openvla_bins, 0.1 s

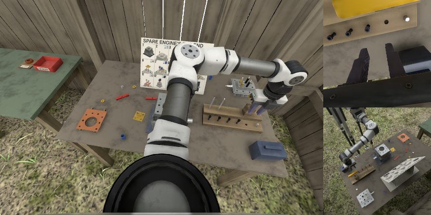R 427 19 646, 0 59 80, 99 13 -9, 28. Base. Head 0 54. Camera 694, 0 -59 -81

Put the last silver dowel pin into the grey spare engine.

143 132 131 128 128 128 66 128 128 128 128 128
